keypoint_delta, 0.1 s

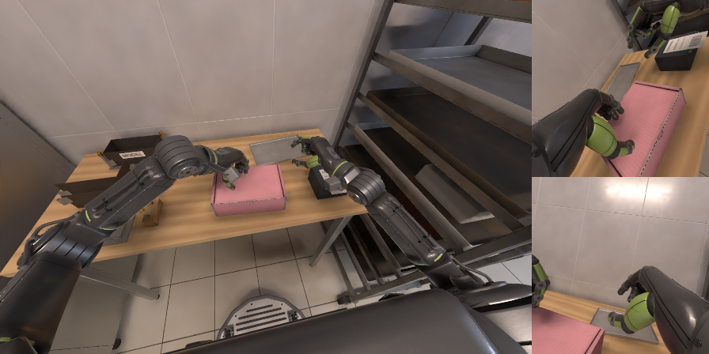R 92 370 424, -65 58 49, -6 -69 72, 21, tips 15 21 124, 15 72 125, 7 44 75, -10 40 66, -22 39 59. L -83 405 353, 10 99 10, -45 13 -88, 48, tips 15 -13 125, 21 -79 126, 4 -73 125, -13 -81 122, -27 -77 109. Base. Head -11 49. Camera 555, 0 75 66, 100 0 0

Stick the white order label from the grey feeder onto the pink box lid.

R532514453521498534523484532t500499500i499500500m500500500r500500500l500500500 L496493512463496508474508484t500496500i500506500m500505500r500505500l500504500 B500500500 E501500
